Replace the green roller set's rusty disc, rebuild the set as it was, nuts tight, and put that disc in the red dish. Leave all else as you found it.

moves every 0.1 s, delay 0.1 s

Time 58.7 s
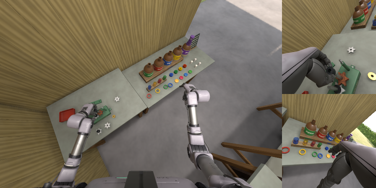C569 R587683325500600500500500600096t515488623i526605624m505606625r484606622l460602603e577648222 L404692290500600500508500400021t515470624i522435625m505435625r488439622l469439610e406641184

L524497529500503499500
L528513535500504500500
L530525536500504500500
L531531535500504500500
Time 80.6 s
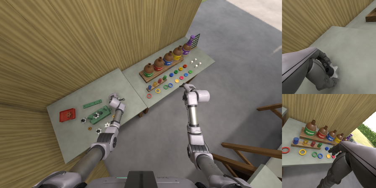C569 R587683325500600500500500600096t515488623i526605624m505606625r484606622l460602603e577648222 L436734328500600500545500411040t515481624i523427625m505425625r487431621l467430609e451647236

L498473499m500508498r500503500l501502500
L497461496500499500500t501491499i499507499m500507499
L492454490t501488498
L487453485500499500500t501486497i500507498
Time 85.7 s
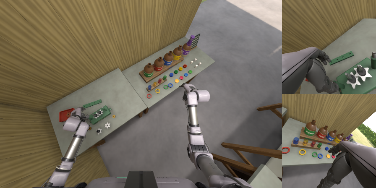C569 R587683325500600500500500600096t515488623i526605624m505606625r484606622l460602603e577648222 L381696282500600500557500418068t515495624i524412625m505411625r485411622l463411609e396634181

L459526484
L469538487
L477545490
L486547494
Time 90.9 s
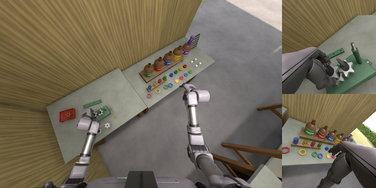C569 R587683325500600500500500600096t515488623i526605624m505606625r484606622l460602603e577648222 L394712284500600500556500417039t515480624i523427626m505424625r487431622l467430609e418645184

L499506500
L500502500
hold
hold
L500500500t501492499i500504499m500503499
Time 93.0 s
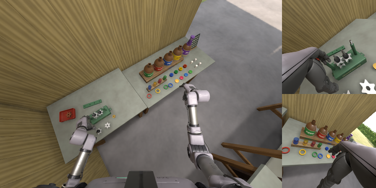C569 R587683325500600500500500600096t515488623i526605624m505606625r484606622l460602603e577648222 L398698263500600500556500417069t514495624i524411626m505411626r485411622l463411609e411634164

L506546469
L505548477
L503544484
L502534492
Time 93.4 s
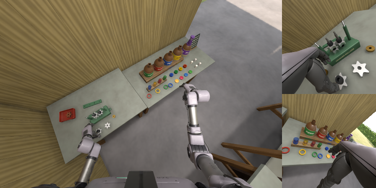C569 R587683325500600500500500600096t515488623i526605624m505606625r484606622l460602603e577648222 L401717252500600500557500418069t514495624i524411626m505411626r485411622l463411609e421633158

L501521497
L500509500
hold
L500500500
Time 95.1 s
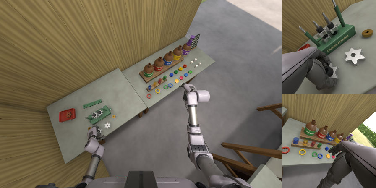C569 R587683325500600500500500600096t515488623i526605624m505606625r484606622l460602603e577648222 L401734250500600500556500417041t515481624i523425625m505425625r487430622l467429610e426639164

L500484501t501485497i499509499m500507499r500501500l500502500
L499470503i499510498r500502500l501503500
L500457508
L501450516l500501500
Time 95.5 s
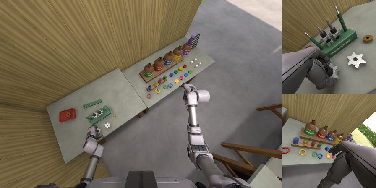C569 R587683325500600500500500600096t515488623i526605624m505606625r484606622l460602603e577648222 L401726251500600500556500417039t515480624i523426625m505425626r487431622l467431610e425637162

L502450525
L502455534
L503461542
L503468549
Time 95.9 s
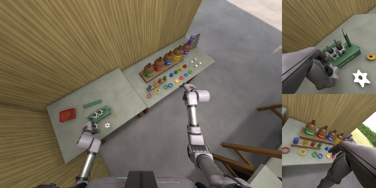C569 R587683325500600500500500600096t515488623i526605624m505606625r484606622l460602603e577648222 L402707261500600500556500417039t514480624i523426625m505426626r487432622l467432610e421636161

L503475552
L503482552
L503488549
L503495536
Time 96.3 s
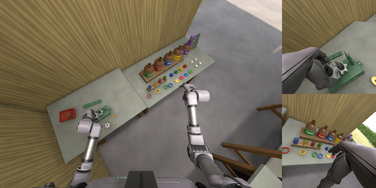C569 R587683325500600500500500600096t515488623i526605624m505606625r484606622l460602603e577648222 L403697282500600500556500417039t514480624i523426625m505426626r487432622l467432610e423645178

L502499523
L501501509
hold
hold
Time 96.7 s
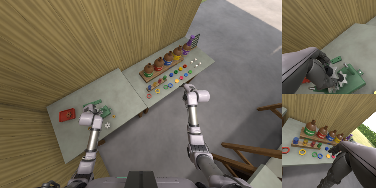C569 R587683325500600500500500600096t515488623i526605624m505606625r484606622l460602603e576648222 L404697291500600500556500417039t514480624i523426625m505426626r487432622l467431610e426649189

L499500500
Lt503485497i499508499m500507498
L500504501500499500500
L501509500
L502514500
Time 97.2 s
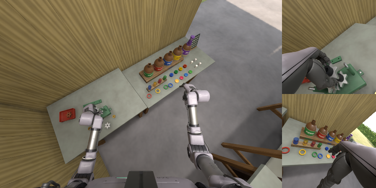C569 R587683325500600500500500600096t515488623i526605624m505606625r484606622l460602603e577648222 L404698291500600500557500418039t516480624i523426625m505426626r487432622l467431610e426649189

L501517500
L500519500
L500520500
L500518500
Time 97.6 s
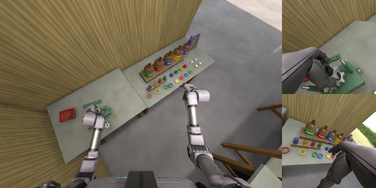C569 R587683325500600500500500600096t515488623i526605624m505606625r484606622l460602603e577648222 L404705291500600500557500418039t516480624i523426625m505426625r487432622l467431610e428649190

L500513500
L500507500
Lt500485497
hold
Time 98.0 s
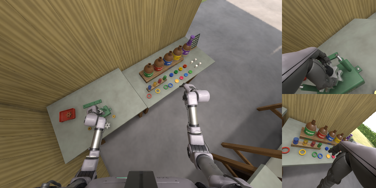C569 R587683325500600500500500600096t515488623i526605624m505606625r484606622l460602603e577648222 L404710291500600500557500418039t516480624i523426625m505426625r487432622l467431610e429650190

hold
L500500500t501492499i500504499m500503499
L500500500500499500500t501500500i500499500m500501500
Lt501501500m500499500r500499500l500499500
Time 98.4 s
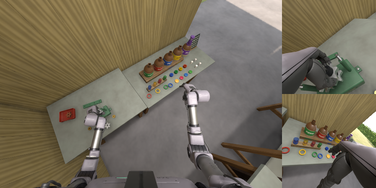C569 R587683325500600500500500600096t515488623i526605624m505606625r484606622l460602603e577648222 L404710291500600500557500418040t515481624i523426625m505425626r487432622l467431610e429650190

Li500499500
Lt500501500i500499500m500499500r500498500l500498500
L500499500i500499500m500499500r500498500l500498500
L500493500t500505500i500495500m500495500r499494500l499495500
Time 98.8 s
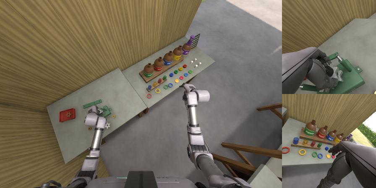C569 R587683325500600500500500600096t515488623i526605624m505606625r484606622l460602603e577648222 L404710291500600500558500418044t515483624i523424626m505424626r487431622l467430610e429650190

L501485499t500508500i501493500m500492500r499488500l498489500
L503474494t500510500i501490500m500490500r499484500l497484500
L508468486t500509500i501492500m500491500r499486500l497486499
L515475472
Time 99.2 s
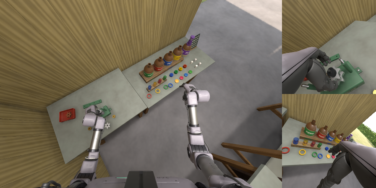C569 R587683325500600500500500600096t515488623i526605624m505606625r484606622l460602603e577648222 L405702289500600500558500418061t515491624i524415626m505415626r486417622l464416610e429649189

L522490461
L525511456l500499500
L524527459
L520541464
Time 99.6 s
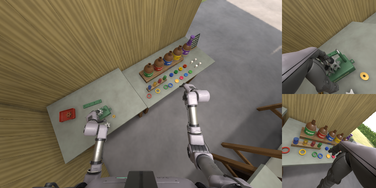C569 R587683325500600500500500600096t515488623i526605624m505606625r484606622l460602603e577648222 L413701274500600500558500418069t515495624i524412626m505411626r486411622l463411609e436646175

L516549471
L510552481500501500500
L506548489
L503538494
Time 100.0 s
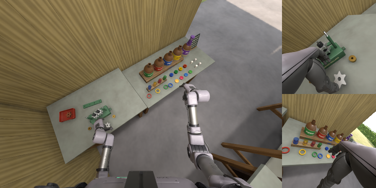C569 R587683325500600500500500600096t515488623i526605624m505606625r484606622l460602603e577648222 L419720264499600500557500418069t515496624i524412626m505411626r485411622l463411609e444643168

L501524498
L500511500
L500504500
hold
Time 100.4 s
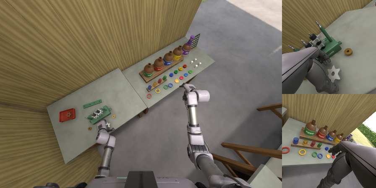C569 R587683325500600500500500600096t515488623i526605624m505606625r484606622l460602603e577648222 L420729263500600500557500418069t515496624i524412626m505411626r485411622l463411609e444645171

hold
hold
L499506500t500496500i500503500m500503500r500503500l501504500
L499512500t500492500i499506500m500507500r501506500l502508500
L500513500t500489500i499509500m500510500r501510500l502510500
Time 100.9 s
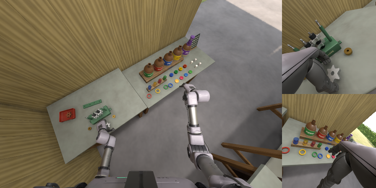C569 R587683325500600500500500600096t515488623i526605624m505606625r484606622l460602603e577648222 L419731263500600500557500418066t515494624i524413626m505412626r486413622l464414609e444645171

L500510500t500489500i499511500m500511500r501511500l502510500
L500506500t500489500i499511500m500511500r501511500l501505500
Lt500499500i500501500m500501499r501506500l501504500
Lt500494499i500503499m500502499r500505500l501504500
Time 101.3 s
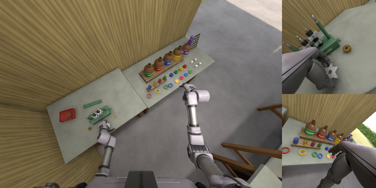C569 R587683325500600500500500600096t515488623i526605624m505606625r484606622l460602603e577648222 L419734263500600500557500418042t515482624i523425626m505425626r487426622l466424609e443646173

Lt501488498i500505499m500503499
Lt501485497i499508499m500505499
L500499500
L500494500t501486498i499509499m500507499r500502500l501503500
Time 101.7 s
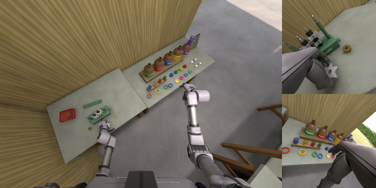C569 R587683325500600500500500600096t515488623i526605624m505606625r484606622l460602603e577648222 L419734263500600500557500418040t515480624i523425625m505424625r487429622l467428609e443646173

L500486500
L499473502m500508498r500502500
L497461503t501485497m500507498
L492453507
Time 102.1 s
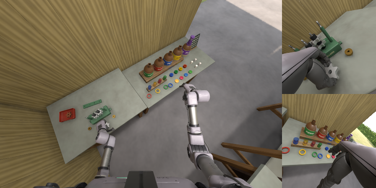C569 R587683325500600500500500600096t515488623i526605624m505606625r484606622l460602603e577648222 L419727263500600500557500418040t515480624i523426626m505425625r487431622l467431609e443644171

L487451511
L480452517
L475458521
L469463526
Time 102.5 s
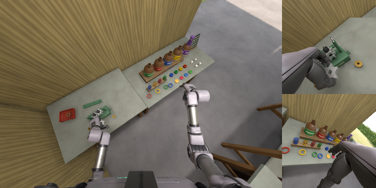C569 R587683325500600500500500600096t515488623i526605624m505606625r484606622l460602603e577648222 L413707268500600500557500418039t514480624i523426626m505425625r487431622l467431609e439643168

L467470529
L466480529500501500500
L467487528
L475496521
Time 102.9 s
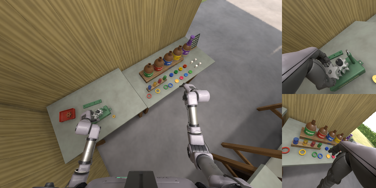C569 R587683325500600500500500600096t515488623i526605624m505606625r484606622l460602603e577648222 L400697279500600500556500417039t514480624i523426626m505425625r487431622l467431609e420643176

L485502512
L495504505
L498501502
hold
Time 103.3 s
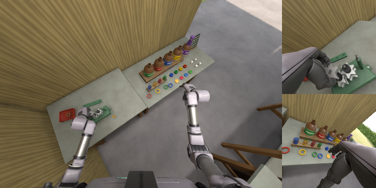C569 R587683325500600500500500600096t515488623i526605624m505606625r484606622l460602603e577648222 L394697284500600500556500417039t514480624i523426626m505425625r487431622l467431609e412643182

hold
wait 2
L500503500500499500500
L500507500500498500500
L501511500500498500500
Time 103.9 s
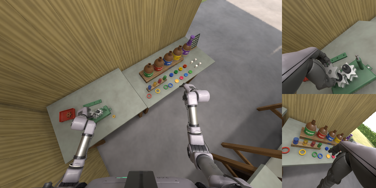C569 R587683325500600500500500600096t515488623i526605624m505606625r484606622l460602603e577648222 L394697284500600500557500418039t514480624i523426626m505425625r487431622l467431609e413643182

L501513500
L500514500t503485497
L500513500
L499511500
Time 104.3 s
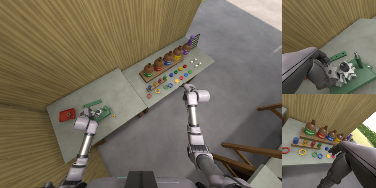C569 R587683325500600500500500600096t515488623i526605624m505606625r484606622l460602603e577648222 L394702284500600500558500419039t515480624i523426626m505425625r487431622l467431609e416644183

L500508500
L500504500
hold
hold
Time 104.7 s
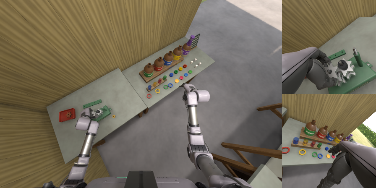C569 R587683325500600500500500600096t515488623i526605624m505606625r484606622l460602603e577648222 L394706284500600500558500419039t516480624i523426626m505425625r487431622l467431609e417645183

hold
L500500500t500492499i500504499m500503499
Lt501500500i500501500m500501500
Lt500501500i500499500m500499500r500499500l500499500
hold
Lt500501500i500499500m500499500r500498500l500498500
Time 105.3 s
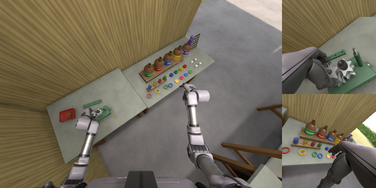C569 R587683325500600500500500600096t515488623i526605624m505606625r484606622l460602603e577648222 L394706284500600500558500419042t516482625i523425626m505424626r487431622l467431609e417645183

L500499500i500499500m500499500r500498500l500498500
L500494500t500505500i501494500m500495500r499494500l499495500
L500487501t500508500i501492500m500492500r499489500l498489500
L498478503501500499500t500508500i501492500m500492500r499486500l497487500
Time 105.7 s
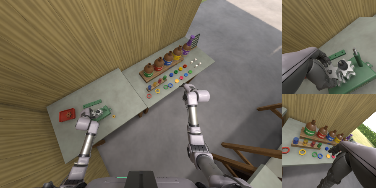C569 R587683325500600500500500600096t515488623i526605624m505606625r484606622l460602603e577648222 L394705284500600500558500419046t516484625i523423626m505422626r487428622l467428609e417645183

L495473506501501499500m500496500r499490500
L489481515501504499500
L484494525502506499500
L479510534502508498500
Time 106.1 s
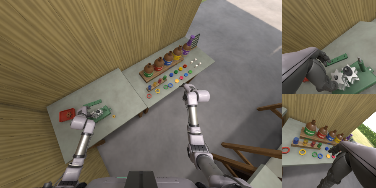C569 R587683325500600500500500600096t515488623i526605624m505606625r484606622l460602603e577648222 L392696287501600502556501417061t516491625i524416626m505415626r486415622l464415609e410642184

L476522537502509498500t499500500
L475531538502509499500
L478535534502508499500
L480540531502508499500
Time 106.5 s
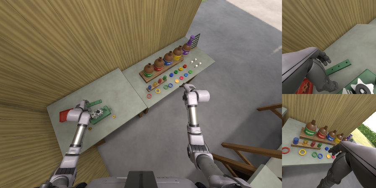C569 R587683325500600500500500600096t515488623i526605624m505606625r484606622l460602603e577648222 L383704301504600504546501411061t515492625i524415626m505415626r486415622l464415609e406643198

L482541528502507499500
L485543522502505499500
L489541517502504499500
L494532509
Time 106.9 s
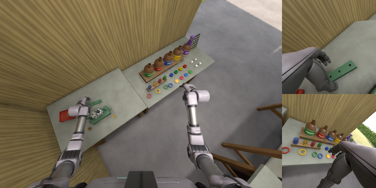C569 R587683325500600500500500600096t515488623i526605624m505606625r484606622l460602603e577648222 L376720313507600505537503407061t515492625i524415626m505415626r486415622l464415609e408644217

L498521504501501500500
L500510500
hold
hold
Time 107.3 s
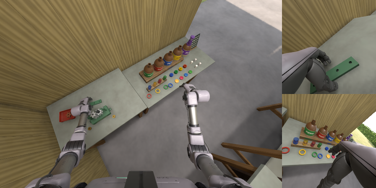C569 R587683325500600500500500600096t515488623i526605624m505606625r484606622l460602603e577648222 L374730316507600507535504406061t515492625i524415626m505415626r486415622l464415609e411644226

hold
hold
L499506500t500497500i500503500m500504500r500503500l501503500
L499510500t500493500i499506500m500507500r501507500l501507500
L499511500t500490500i499509500m500510500r501510500l502509500
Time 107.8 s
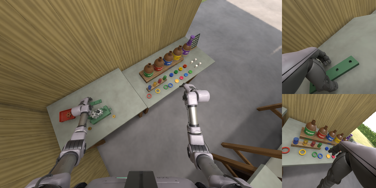C569 R587683325500600500500500600096t515488623i526605624m505606625r484606622l460602603e577648222 L374731316507600507535504406058t515490625i524417626m505417626r486416622l464417609e411644227

L500509500t500489500i499510500m500511500r501511500l502510500
Lt500490500i499511500m500511500r501511500l502510500
L500502500t500491500i499506500m500506500r501506500l501504500
L500501499t500496500i499506500m500505500r500505500l501504500
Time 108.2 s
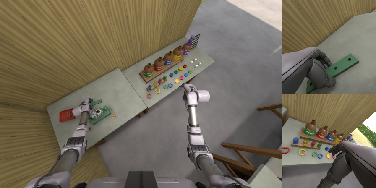C569 R587683325500600500500500600096t515488623i526605624m505606625r484606622l460602603e577648222 L374734316507600507535504406034t515479625i523429626m505430626r487429622l467429610e412643231

Lt501495499i500503499m500502499r500505499l501505500
Lt501485496i499509498m500505498r501506499l501506500
Lt502474492i499513496m500507497r500504499
Lt502471491i499514496r500504499
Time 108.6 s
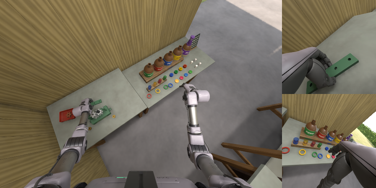C569 R587683325500600500500500600096t515488623i526605624m505606625r484606622l460602603e577648222 L374734316507600506535503406031t515478624i522432625m505432625r487433622l468435610e412643231

L500499500t502471491i499516496m500509498l500501500
L500493500l500502500
L500485500m500509497
L502470497500499500500
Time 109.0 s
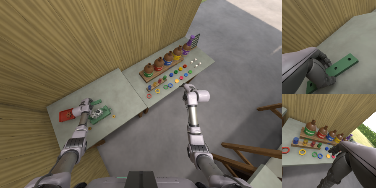C569 R587683325500600500500500600096t515488623i526605624m505606625r484606622l460602603e577648222 L374733315507600506535504406030t515477624i522432626m505432626r487432622l469437609e412643230

L506457493500498500500t502475492i499514496m500508497
L513451486500496500500t502477494i499512497m500507498
L518451480500495500500t502479494i499511497m500506498r500503499
L524453475500494499500t502480495
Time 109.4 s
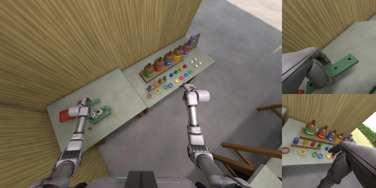C569 R587683325500600500500500600096t515488623i526605624m505606625r484606622l460602603e577648222 L378716311506600507539504408030t515477624i522432626m505432626r487432622l469437609e408644214

L527456471500493499500t501481495i499510497
L529461468500493499500t501482495
L531465466500492500500m500505498
L530473467500492500500t502477494i499512497m500506498
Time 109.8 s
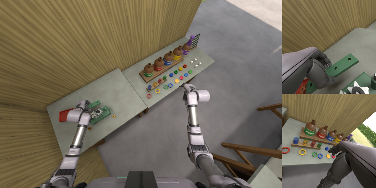C569 R587683325500600500500500600096t515488623i526605624m505606625r484606622l460602603e577648222 L389699299506600508548504412031t515478624i522432626m505432626r487432622l469437609e406643195

L529481469500493499500t502472492i499514496m500508498
L522492477500495499500t503471491i499515496m500508497r500504499
L514501486499497500500t503470490i499516495m500509497l500501500
L506504495
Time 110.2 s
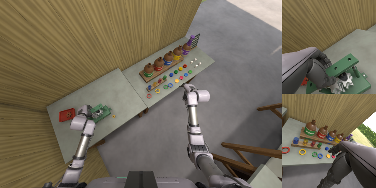C569 R587683325500600500500500600096t515488623i526605624m505606625r484606622l460602603e577648222 L399692288505600508556504417030t515477624i522432626m505432626r487432622l469437609e412642182

hold
L499500500500500499500t502471491
Lt502473492i499515496
L500499500t502475493i499514496m500508497r500503499
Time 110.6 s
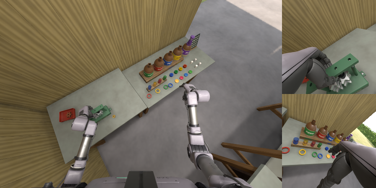C569 R587683325500600500500500600096t515488623i526605624m505606625r484606622l460602603e577648222 L400693287506600508557503418030t514477624i522432626m505432626r487432622l469438609e414643181

Lt502477494i499512497m500507498
Lt502480495i499511497
L500502501500501500500t502481495i499510497m500506498r500502499
L500504501500502500500t502482496
L500507501500502500500t502479495i499511497m500507498
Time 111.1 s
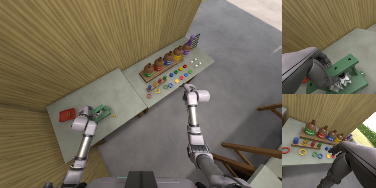C569 R587683325500600500500500600096t515488623i526605624m505606625r484606622l460602603e577648222 L400694287506600508556503417030t515477624i522432626m505432626r487432622l469438609e414643181

L500508501t502474492i499514496m500508497
L500512501t503470491i499515496m500509497
L500515500t503471491
L500513499t503471491
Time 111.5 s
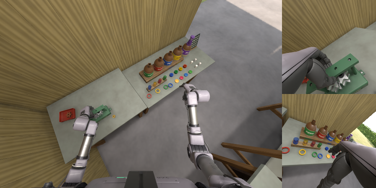C569 R587683325500600500500500600096t515488623i526605624m505606625r484606622l460602603e577648222 L400698287506600508555503416030t514477624i522432626m505432626r487432621l469438609e415644181

L500509500t503472491
L500504500t503474492i499514496
Lt503476493i499513496m500508497
Lt502477494
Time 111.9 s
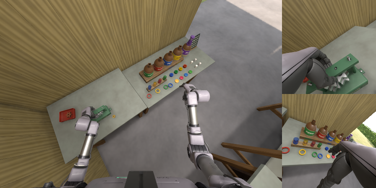C569 R587683325500600500500500600096t515488623i526605624m505606625r484606622l460602603e577648222 L400702287506600508555503416030t514477624i522432626m505432626r487432621l469438609e417645182

Lt502478494i499512497r500502500
L500500500t501484496i499509498m500506498r500501500
Lt501494499i500503499m500502499
Lt500501500i500499500m500499500r500500499
Lr500499500l500499500
Li500499500m500499500l500498500
